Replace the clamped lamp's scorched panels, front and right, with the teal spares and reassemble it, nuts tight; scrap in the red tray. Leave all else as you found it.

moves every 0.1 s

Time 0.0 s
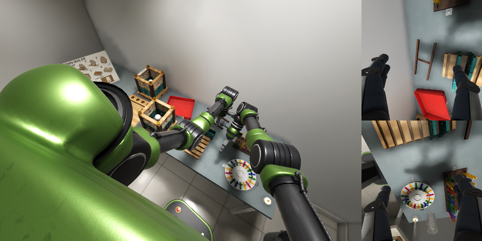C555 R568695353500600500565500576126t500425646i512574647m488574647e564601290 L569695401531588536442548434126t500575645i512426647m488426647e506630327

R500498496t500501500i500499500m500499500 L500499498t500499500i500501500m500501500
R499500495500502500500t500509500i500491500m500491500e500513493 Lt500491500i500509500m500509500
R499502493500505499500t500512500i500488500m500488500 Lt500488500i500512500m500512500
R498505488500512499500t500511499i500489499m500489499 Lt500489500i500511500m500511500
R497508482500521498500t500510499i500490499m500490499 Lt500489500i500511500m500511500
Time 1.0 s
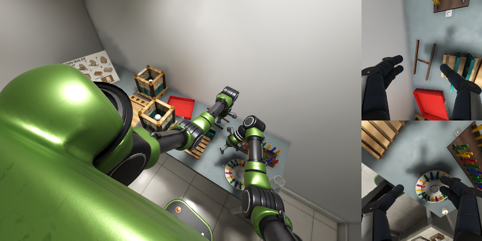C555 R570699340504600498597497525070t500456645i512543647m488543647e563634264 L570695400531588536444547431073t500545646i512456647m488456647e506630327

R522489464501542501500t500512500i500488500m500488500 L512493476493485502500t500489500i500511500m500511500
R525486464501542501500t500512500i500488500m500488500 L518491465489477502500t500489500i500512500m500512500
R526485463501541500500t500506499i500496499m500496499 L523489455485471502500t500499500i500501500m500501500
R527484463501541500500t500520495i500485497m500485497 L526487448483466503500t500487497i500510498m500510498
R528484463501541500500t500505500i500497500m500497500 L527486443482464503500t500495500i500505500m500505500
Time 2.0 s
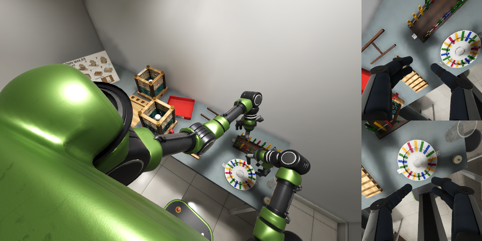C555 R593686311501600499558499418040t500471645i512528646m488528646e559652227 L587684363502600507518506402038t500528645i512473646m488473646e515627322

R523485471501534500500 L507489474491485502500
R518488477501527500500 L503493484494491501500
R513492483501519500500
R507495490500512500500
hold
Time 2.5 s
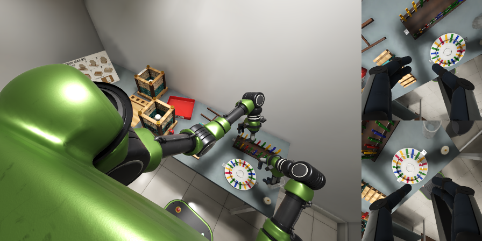C555 R600682304500600500528500404041t500470645i512529646m488529646e557654220 L589682357500600500528500404041t500530645i512472646m488472646e516628320

hold
hold
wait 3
R498499498 L498499498
hold
hold
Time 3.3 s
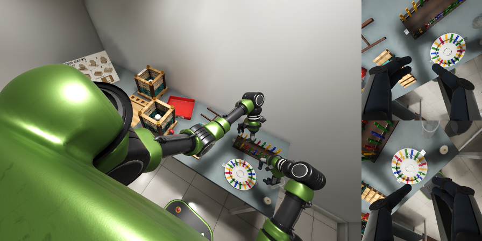C555 R600682303500600500528500404041t500470645i512529646m488529646e557654220 L588682357500600500528500404041t500530645i512472646m488472646e515628320

hold
hold
R499497499 L499497500
R499492499e501493501 L499492500e502491501
R500488500e501488501 L499488500e502486501
R500488500e501487501 L499488499e502485501
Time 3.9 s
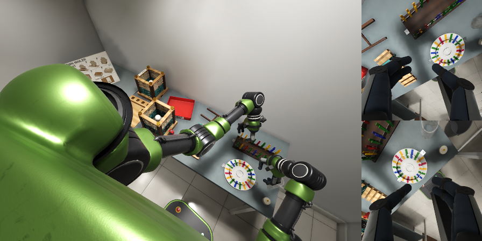C555 R600682303500600500528500404041t500470645i512529646m488529646e556654220 L588682357500600500528500404041t500530645i512472646m488472646e515628320

hold
hold
hold
hold
B500501500
B499505500
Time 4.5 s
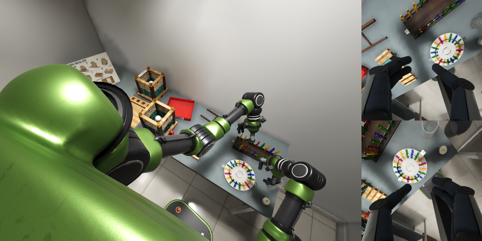C555 R600682303500600500528500404041t500470645i512529646m488529646e556654220 L588683357500600500528500404041t500530645i512472646m488472646e515628320

R498499499 B498512500
B496519500
B495526501
B494532501
R497499501 B493538501
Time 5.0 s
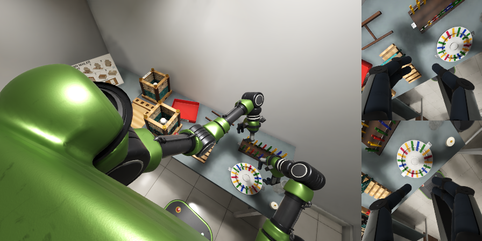C555 R599682304500600500528500404041t500470645i512529646m488529646e558654219 L588682357500600500528500404041t500530645i512472646m488472646e516628319

L498499500 B492543500
B492548500
B491552501
B490557501
B489561501
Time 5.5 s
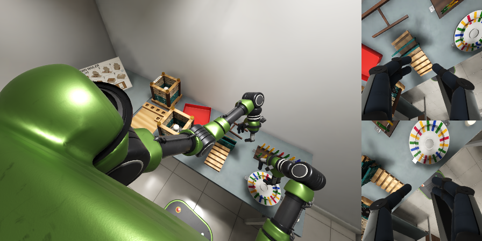C555 R599682303500600500528500404041t500470645i512529646m488529646e559654218 L588682357500600500528500404041t500530645i512472646m488472646e517628319

B488564501
B488566501
B488568501
B487569501
B487570501
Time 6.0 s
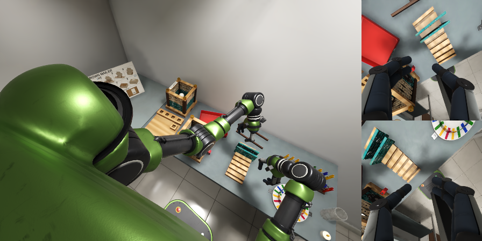C555 R600682303500600500528500404041t500470645i512529646m488529646e560654218 L588682357500600500528500404041t500530645i512472646m488472646e519628318

B487570501
B487569502
B487568502
B488566501
B489563500
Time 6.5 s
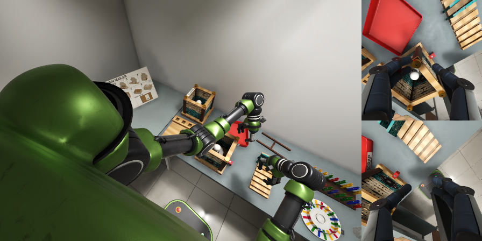C555 R600682303500600500528500404041t500470645i512529646m488529646e557654219 L589682357500600500528500404041t500530645i512472646m488472646e516628320

B489560501
B490556501
B491552501
B492547501
B492542501
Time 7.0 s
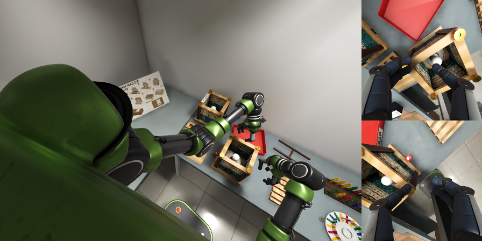C555 R600682303500600500528500404041t500470645i512529646m488529646e559654218 L589682357500600500528500404041t500530645i512471646m488472646e518628318

B493536500
B494530500
B496524501
B497517501
B498510500
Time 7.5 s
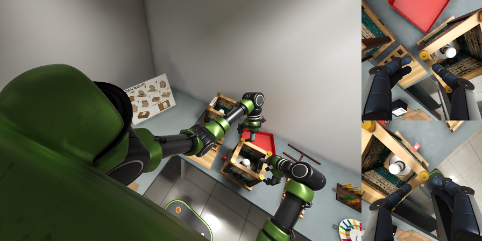C555 R600682303500600500528500404041t500470645i512529646m488529646e558654219 L589682357500600500528500404041t500530645i512471646m488471646e517628319

B499504500
hold
hold
R502506498500501500500t500505500i500495500m500495500 L502505497500501500500t500496500i500505500m500505500
R503512498500502500500 L504512497
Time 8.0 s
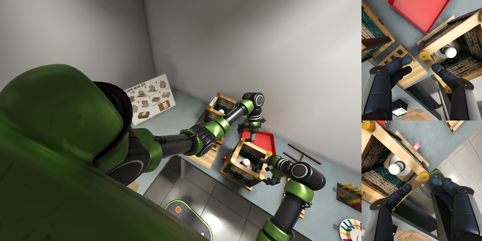C555 R600683303500600500527500404037t500473645i512527646m488527646e556654220 L589683357500600500527500404038t500528645i512474646m488474646e515628320

R504519497500502500500t500505500i500495500m500495500 L506519496501502500500t500496500i500505500m500505500
R505522497500502500500t500504499 L506522496501502500500t500500501i500501500m500501500
R504522498t500516495i500488497m500488497 L504521497t500490497i500508498m500508498
R502519498t500506499i500496499m500496499 L502518497t500497500i500502500m500502500
R500512499t500514495i500488496m500488496 L500511498t500489497i500508498m500508498
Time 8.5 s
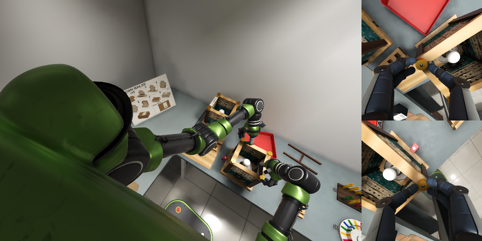C555 R602692303499600500525500403017t500484643i512518645m488518645e556654218 L591692356500600500525500403024t500521644i512480646m488480646e518626320

Rt500492503i500505502m500505502 L499505499t500502501i500498501m500498501
Rt500491503i500505502m500506502
Rt500489503i500506502m500506502 L499500500t500505502i500496501
Rt500495502i500503501m500503501
Rt500500501i500501500m500501500
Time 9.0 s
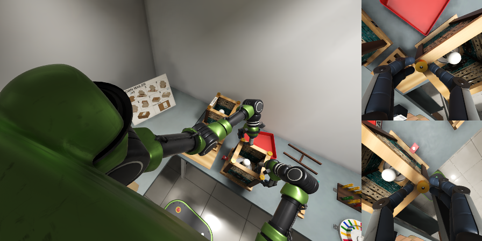C555 R602693302500600500525500403032t500474646i512523647m488523647e555654218 L591693356500600500525500403028t500523646i512478646m488478646e518626320

Rt500502500i500499500m500499500
Rt500502499
hold
hold
R499499500
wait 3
Rt500505500i500494500m500494500 Lt500494500i500505500m500505500
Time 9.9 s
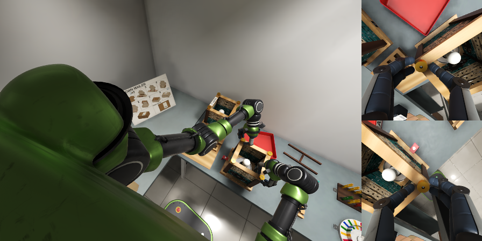C555 R602693303500600500525500403028t500477645i512522647m488522647e555654218 L591693356500600500525500403028t500524646i512478646m488478646e518626320

hold
Rt500505500i500494500m500494500 Lt500494500m500505500
Rt500505500i500499500m500497500 Lt500499499i500505500m500505500
Rt500501500i500498499m500498499 Li500505500m500502500
Rt500511495i500489496m500490496 Lt500493498i500504499m500504499
Rt500522489i500480492m500481492 Lt500480492i500511495m500512495
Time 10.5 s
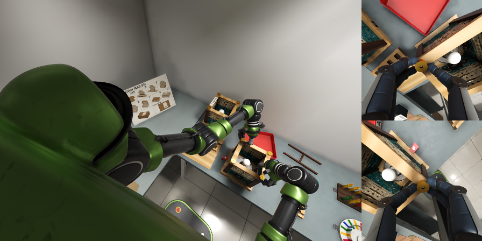C555 R602693303500600500525500403016t500484645i512517647m488517647e555654218 L591693356500600500525500403018t500519645i512484647m488484647e518626320

Rt500529484i500474488m500475488 Lt500475489i500515493m500517493
R499499499501496500500t500527485 L500499500500495500500t500475488i500517492m500517492
R499499499501487500500i500474488m500477489 L500499500500486500500t500475487i500520491m500519491
R499498499501479500500 L500499501500478499500t500473486i500522490m500520491
R499498500500474500500m500478490 L500499501500473499500t500471485i500523490m500520491
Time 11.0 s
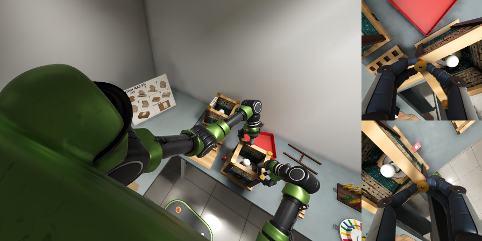C555 R602693302500600500540500408013t500485644i512517647m488514646e556654219 L591693356500600500540500408013t500516644i512484646m488486645e516628319

R499498500500472500500 L500499501500472500500t500472485i500523490
R499498500500471500500 L499499500500471500500m500521491
R499498499500471500500 L499499500500471500500
R499498499501471500500 L499499500500471499500
R499498500501476500500 L499499500500476499500
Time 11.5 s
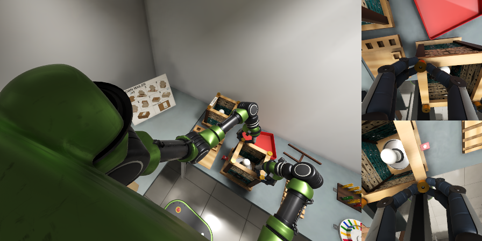C555 R601693302500600500573500432013t500485644i512516646m488514646e560653223 L591693356500600500573500432013t500515644i512485646m488486646e510634315

L499499500500485499500
R499498500500493500500 Lt500475487i500519491m500520491
Lt500477489i500517492m500518492
Lt500481492i500515494m500515494
hold
R499498498t500520490i500480492m500484493 L499499502t500485494i500511496m500511496
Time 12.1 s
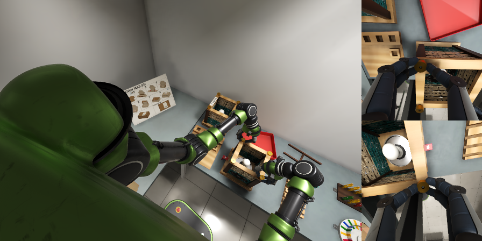C555 R601693302500600500579500439013t500485644i512516646m488514646e562652225 L592693356500600500579500439013t500516644i512485646m488486646e509636314

R499498488t500507497i500493498m500494498 L499498512t500495498i500504499m500504499
R497497479t500499500i500501500m500501500 L501498521t500501500i500499500m500499500
R487498483t500499500i500502500m500503500 L511497517t500501500i500497500m500498500
R479499496t500501499 L519498504t500499499
R486499514i500503500m500504501 L512499484i500497500m500498500
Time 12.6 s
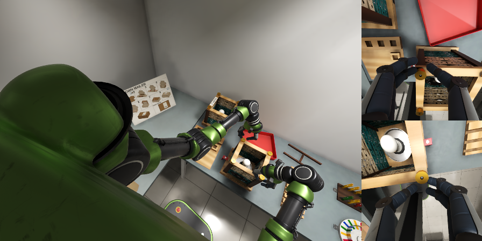C555 R598692299500600500579500439019t500483644i512521647m488516646e559653221 L595692360500600500579500439019t500518645i512483646m488481647e512632317

R500499524t500499501m500503501 L498499473t500501500i500498500m500498500
R514499529t500499501 L484500468
R521499528i500488497m500502500 L476500469m500510497
R525498513i500486497 L473500486i500501500m500513497
R522499494i500493499m500488497 L476501505i500511498
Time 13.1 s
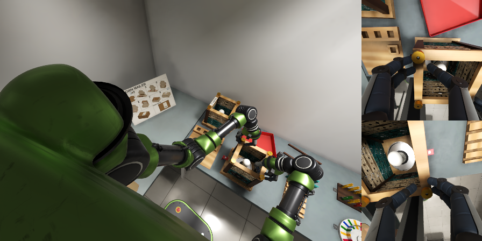C555 R603692307500600500579500439025t500482645i512519646m488527648e565651229 L590692351500600500579500439025t500519645i512474648m488481646e506639311

R505500472i500499500m500488497 L493499527i500511498m500501500
R485500463i500502501m500496499 L512499535i500503500m500498501
R470499474t500499500m500501500 L527498523t500501500i500499500
R467501490 L530498508t500493499
R482499512t500505499i500501500m500502501 L516499486t500494499
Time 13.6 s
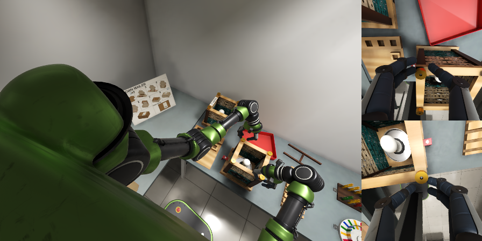C555 R598692299500600500579500439023t500480645i512521647m488519646e559653221 L595692360500600500579500439023t500521645i512481646m488480647e512632317

R499500524t500501500 L499499474t500499500m500499500
R514499530 L484500469
R521499529t500499500i500489498 L477500470m500510498
R524498512i500487497 L473500486m500512497
R522499493i500494498m500489497 L476501505i500510498m500506499
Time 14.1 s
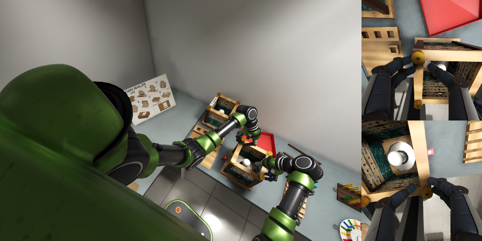C555 R604692307500600500579500439025t500480645i512519646m488525648e564651229 L589692351500600500579500439025t500520645i512476647m488481646e506639310

R505499472i500499500m500488497 L493499526i500510498m500501500
R486499464i500502501m500496499 L512499535i500503500m500498501
R471499475m500500501 L527498523
R468501491t500506499m500502501 L530498508i500499500
R481499512 L516499486t500495499i500499500
